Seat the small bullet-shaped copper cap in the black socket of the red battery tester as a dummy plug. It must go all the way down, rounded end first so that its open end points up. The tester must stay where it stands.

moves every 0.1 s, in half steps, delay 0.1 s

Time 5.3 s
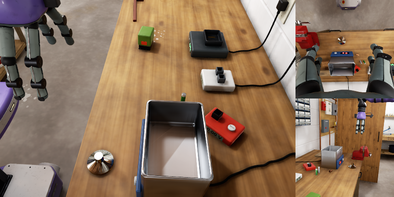C548 R455565326500600500506500600126t518426647i518574647m482574647r482426647e375511346

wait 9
R501502502
R510512510500504500500t500506500i500494500m500494500r500506500
R524524519500510497500t500512500i500489500m500489500r500511500
R537540529500516497500t500511500i500489500m500489500r500511500
R546550537500522497500t500509499i500490499m500490499r500511499
R553556542501528494500t500506500i500489500m500489500r500511500
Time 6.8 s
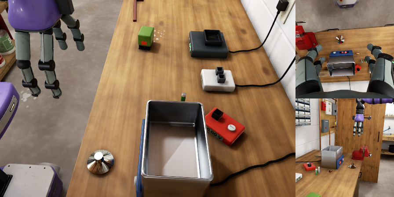C548 R460570330501600500513500599111t518437647i518563647m482563647r482437647e378512346

R553556542499532493500t500505500i500489500m500489500r500511500
R551558543499536493500t500505500i500488500m500488500r500512500
R554558544499538493500t500507500i500489498m500489498r500511498
R554558544498542491500t500508500i500489493m500489493r500511493
R553558542498546491500t500508500i500488487m500488487r500512487
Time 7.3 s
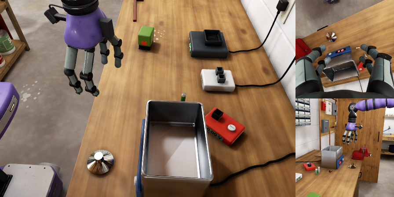C548 R475586342506600499543499590084t518446647i518547646m482547646r482454646e389515349

R551558543495550491500t500509497i500488486m500488486r500512486
R553558542495552491500t500509494i500489491m500489491r500511491
R551558541495554491500t500509491i500496496m500496496r500504496
R550556536494556492500t500510488i500497499m500497499r500503499
R549554535492556494500t500511489i500497499m500497499r500503499
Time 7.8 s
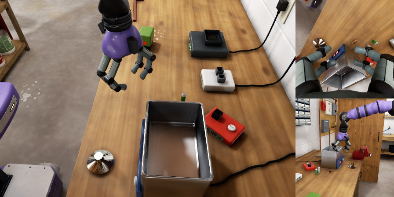C548 R490602353510599490580498560052t518461641i518529631m482529631r482471631e402523356

R547552532491556492500t500509494
R543552527492556494500t500503501i500495498m500495498r500505498
R540550524491556495500t500504502i500485494m500485494r500515494
R539552520490556498500t500497499i500500501m500500501r500500501
R535554515492550496500t500502497r500496502
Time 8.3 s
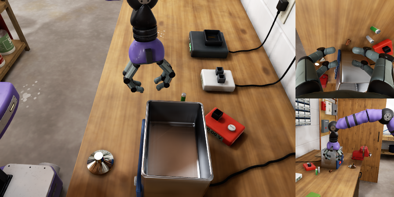C548 R502617361506597477599496510034t518472633i518522629m482522629r482478629e418537368

R525548508495530497500t500501498i500507503m500507503
R513536503
R503520500
R500506500500500500500
hold
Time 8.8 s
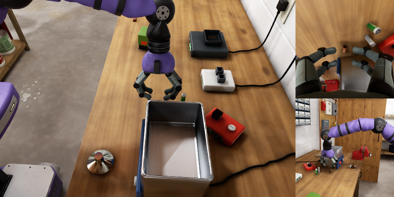C548 R508628363501596472599495487036t518474631i518526631m482526631r482474631e426550373

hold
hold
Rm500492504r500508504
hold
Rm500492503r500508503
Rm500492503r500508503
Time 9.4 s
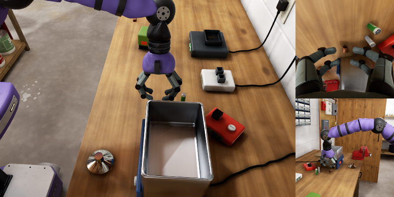C548 R508628363501596472599495486036t518474631i518526631m482520634r482480634e426550373

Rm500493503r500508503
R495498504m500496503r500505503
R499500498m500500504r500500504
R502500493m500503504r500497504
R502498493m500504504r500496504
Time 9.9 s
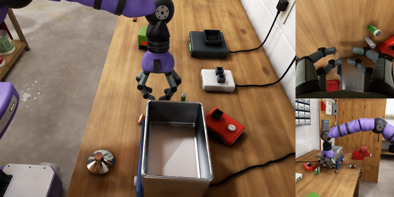C548 R508628364501596472599495487036t518474631i518526631m482514639r482486639e426550373

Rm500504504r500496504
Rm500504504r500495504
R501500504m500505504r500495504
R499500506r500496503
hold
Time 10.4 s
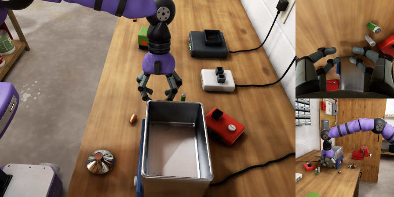C548 R508628363501596472599495486036t518474631i518526631m482521646r482478646e426550372

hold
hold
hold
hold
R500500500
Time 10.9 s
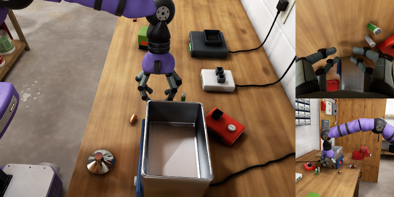C548 R508628363501596472599495487036t518474631i518526631m482522646r482477647e426550373

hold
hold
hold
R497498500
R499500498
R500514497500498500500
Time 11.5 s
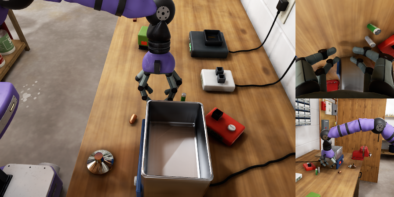C548 R508628364501596472599495486036t518474631i518526631m482522646r482477647e426550373

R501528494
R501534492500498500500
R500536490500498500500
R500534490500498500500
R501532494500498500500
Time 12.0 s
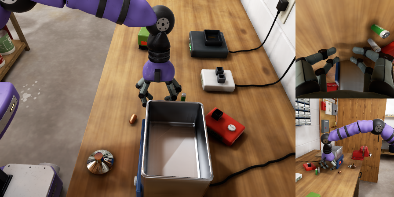C548 R508636362502596472599495488036t518474631i518526631m482522646r482477647e428552372

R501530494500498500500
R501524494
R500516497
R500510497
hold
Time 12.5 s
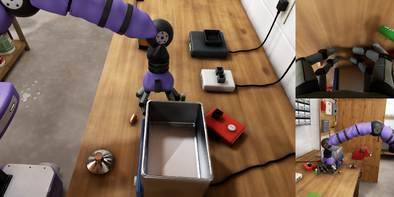C548 R508643360502596472599495489036t518474631i518526631m482522646r482477647e429554372

hold
Rt500495508i500515514m500522500r500478499
Rt500479516i500523516m500527501r500471500
Rt500475514i500526512m500529500r500458497
R497508500t500468509i500526505m500523499r500467497
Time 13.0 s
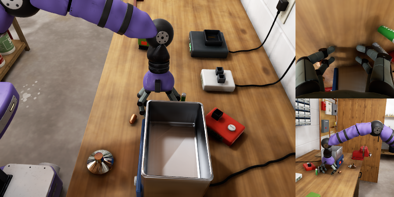C548 R509642360503596472599494489057t518469640i518542644m482543648r482457647e429554372

Rt500458503i500517501m500520499r500481499
Rt500452497i500517500m500517499r500490501
Ri500514500m500515500r500493502
Rt501480495m500509500
Rt502499500i500504500m500504500
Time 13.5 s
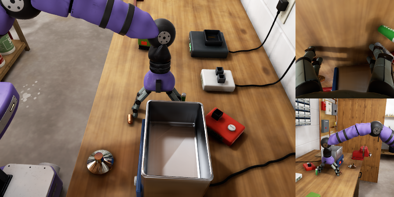C548 R509642360501596473599496489126t517417642i518573647m482572647r482427646e430555371

Rt502505502
Rt502507503
Rt502510504m500499500
R498500501t501517505i500493500m500494500r500506500
R497484505t500522505i500488500m500489500r500512500
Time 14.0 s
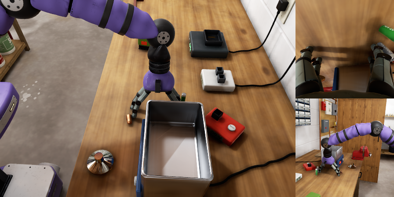C548 R508642360500596473599497489126t518416641i518575646m482573647r482426647e430555372

R485464510499504496500t500520505i500488500m500489500r500511500
R466448512499508498500t500513501i500489499m500490499r500511499
R450448512500516503500t500507501i500489500m500490500r500511500
R442462511502524506500t500505500i500488500m500489500r500511500
R447480507502524506500t500505500i500488500m500488500r500512500
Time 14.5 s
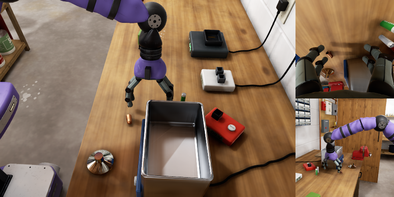C548 R500632363497596473598497480098t518441647i518555647m482556647r482445647e424546373

R461498506501518504500t500506500i500488497m500489499r500511498
R478506502500512503500t500508500i500488492m500489494r500512493
R493504501t500509500i500487486m500488488r500512487
Rt500509498i500488487m500488485r500512486
Rt500509494i500490492m500489490r500510491
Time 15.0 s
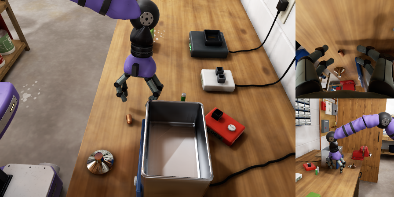C548 R492631364492596474595500469066t518452647i518534636m482536638r482465637e420542374

Rt500509491i500497497m500495495r500503496
Rt500510488i500497499m500497499r500502499
Rt500512489i500498499m500497499r500503499
Rt500510493
Rt500508499i500491497m500491497r500509497
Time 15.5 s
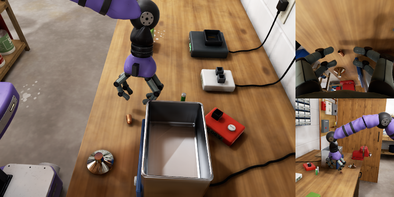C548 R493631364492596474595500469042t518470632i518527630m482528631r482472631e420542374

Rt500509500i500479490m500479490r500521490
Rt500494501i500501501m500500501r500499501
Rt500498498m500501503r500499503
Rt500497499m500492503r500508503
Rt500502499m500492503r500508503
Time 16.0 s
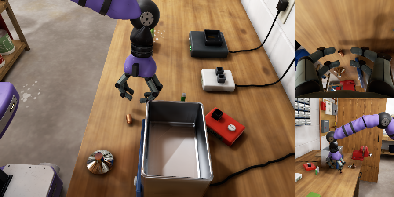C548 R493631364492596474595500469035t518472631i518523630m482520630r482480630e420542374

Rm500492503r500508503
Rm500495503r500506503
Rm500497503r500504503
Rm500499504r500501504
Rm500502505r500498505
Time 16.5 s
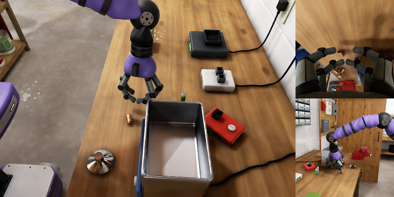C548 R493631364492596474595500469036t518474631i518526631m482509634r482491634e420542374

Rm500503505r500496505
Rm500504505r500496505
Rm500505505r500495505
Rm500505504r500495504
Rm500506504r500494504
Rm500502504r500498504
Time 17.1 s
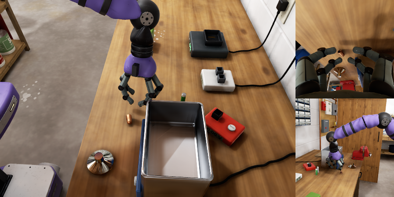C548 R493631364492596474595500469036t518474631i518526631m482516643r482484643e420542374

Rm500504503r500496503
hold
hold
hold
hold
hold
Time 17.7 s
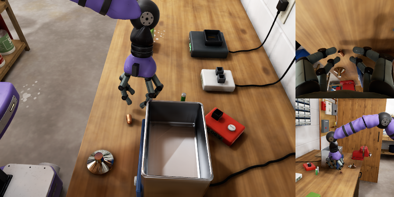C548 R493631364492596474595500469036t518474631i518526631m482521647r482479647e420542374

hold
hold
hold
R490506498500484500500
R481512495500470500500
R477514493500464500500
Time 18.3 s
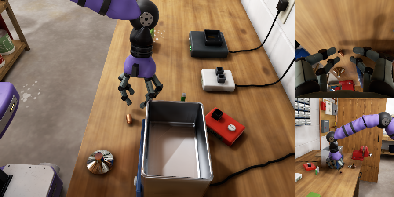C548 R492632364493596474596500473036t518474631i518526631m482521647r482479647e419541374

R479516494500464500500
R479516494500464500500
R478514492500464500500
R484520493500472500500
R489526493500480500500
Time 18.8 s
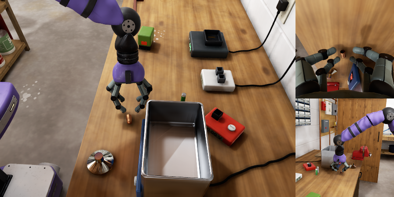C548 R486636362502596473600500508036t518474631i518526631m482521647r482479647e413534372

R495528494
R498524494
R499518496500500500500
R500512497
hold
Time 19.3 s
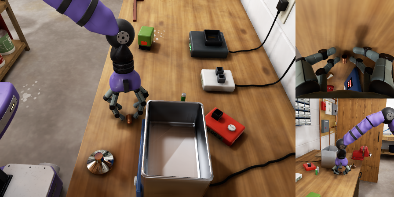C548 R485643360505596473599500517036t518474631i518526631m482521647r482479647e414535371

hold
Rm500491500r500509500
Rm500487499r500512499
Rm500489499
Rm500497500r500503500
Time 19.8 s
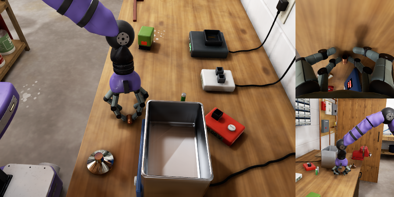C548 R485643360505596473599500517036t518474631i518526631m482515647r482485647e414535371

Rm501498500r501503500
Rm501499500r501503500
Rm501499500r501502500
Rm501499500r501501500
Rm501500500r501500500
Rm501500501r501500501
Rm501501501r501499501
Rm502501501r501498501
Rm502502501r501498501
R498500501m502503501r501497501
R498494501m502504501r501496501
R498486501m502504501r501497501
R500476503m500490497r500510497
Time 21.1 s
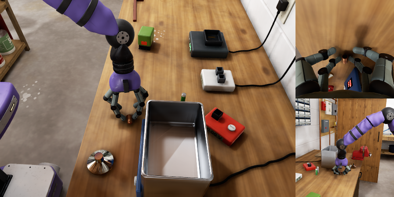C548 R485642360505596473599500517036t518474631i518526631m482518649r482482649e414534371

R500470503
R500470503
R500480503
hold
hold
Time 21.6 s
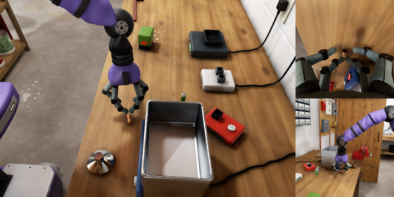C548 R485636361505596473599500517036t518474631i518526631m482508646r482492646e411532371

hold
Rm500507501r500493501
Rm500511501r500489501
Rm500511501r500488501
Rm500508500
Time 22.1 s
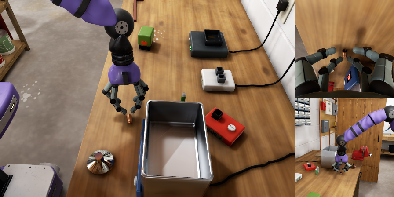C548 R485636361505596473599500517037t518474631i518526631m482515647r482485647e411532371

hold
hold
hold
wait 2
R500512497
R500526497
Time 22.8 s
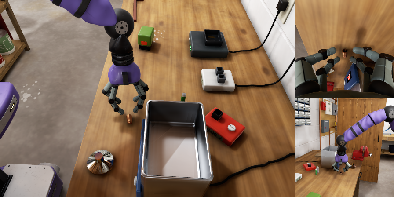C548 R485636361505596473599500517036t518474631i518526631m482521647r482479647e411532371

R502532499500502500500
R502528499
R500520497
R500510497
R500504500
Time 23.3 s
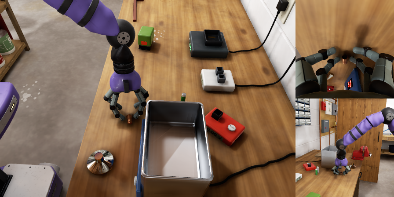C548 R485643360504596473599500516036t518474631i518526631m482521647r482479647e414535371

Rr500499500
Rm500501500r500498500
hold
Rm500494501r500506501
hold
Rm500494500
Rm500498500r500503500
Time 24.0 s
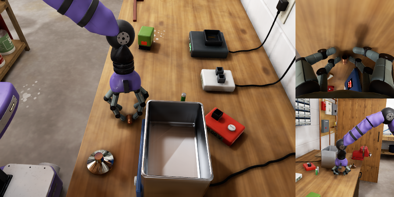C548 R485643360505596473599500516036t518474631i518526631m482517647r482482647e414535372

Rm500502501r500499501
Rm500497500r500503500
Rm500496500
hold
hold
Rm500499500
hold
Rr500502500
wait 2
R500502500
R500498500
R501496502
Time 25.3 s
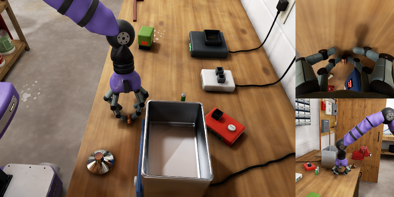C548 R485643360504596472599500516036t518474631i518526631m482514648r482482648e414535372

R501492502m500497500r500503500
Rm500496500
Rm500495499r500504500
Rm500495499r500505500
Rm500495499
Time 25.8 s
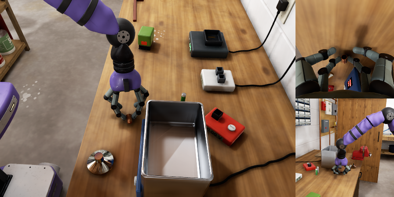C548 R485642361505596473599500516036t518474631i518526631m482514648r482483648e414534371

R500496500500502500500r500506499
R503476500500510500500r500506499
R508450501500518500500
R524424498500536500500
R542408497500552500500
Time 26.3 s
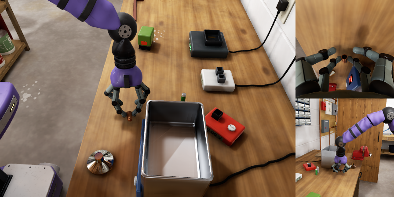C548 R486637361503596473600500508036t518474631i518526631m482514649r482484650e413534371

R559412496503560500500
R569420493506566498500
R572434490515566490500
R571444489526562481500
R568452486531558472500
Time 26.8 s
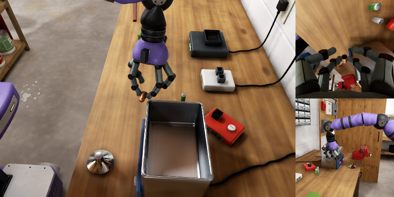C548 R502614360492598481589498454036t518474631i518526631m482514649r482484650e424545368

R570460487531556465500
R566466490527552460500
R564472489523550455500
R562480488519548451500
R561486492514546447500
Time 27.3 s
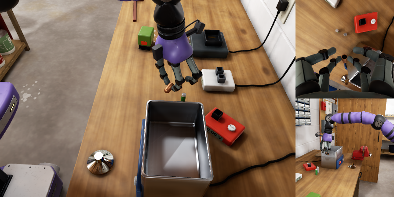C548 R521604357521598505552493415036t518474631i518526631m482514649r482484650e424543359

R560492495510542446500
R559500496506540444500
R559510496500536440500
R558520499495530437500
R557540500492514437500
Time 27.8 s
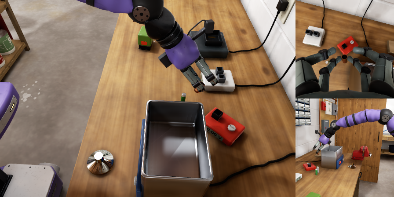C548 R539602355567574495509485402036t518474631i518526631m482514649r482484650e417536366

R557556500491498438500
R542556497492494452500
R523544499494494474500
R510526502497496490500
hold
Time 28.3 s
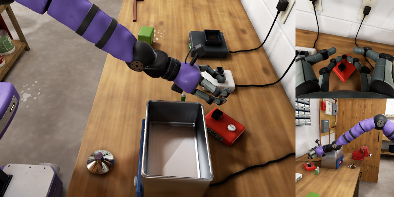C548 R553613355592537489497478402036t518474631i518526631m482514649r482484650e424545366

hold
hold
hold
R499510498
R497518500500498500500
R497524500
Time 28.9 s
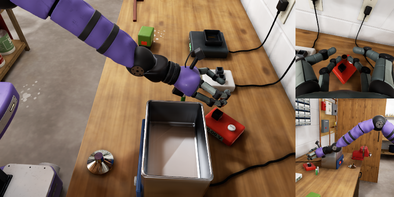C548 R553615355593536490498478402036t518474631i518526631m482514649r482484650e426546365

R499524498502498499500
R497524497
R497522497
R498518501500498500500
R500514500
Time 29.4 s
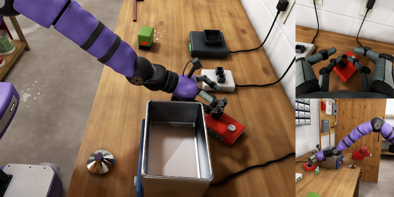C548 R552622354593536491499479402036t518474631i518526631m482514649r482484650e428549363

R499510498
R500506500
R500504500
R500502500
R498500504
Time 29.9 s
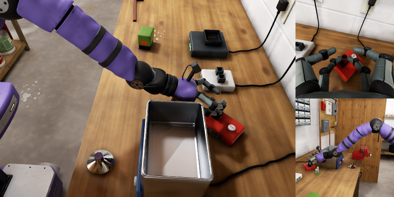C548 R553624354593536492500479402036t518474631i518526631m482514649r482484650e429550362

R499500506
R499500506
hold
R500500503506500501500
R500498500511500501500
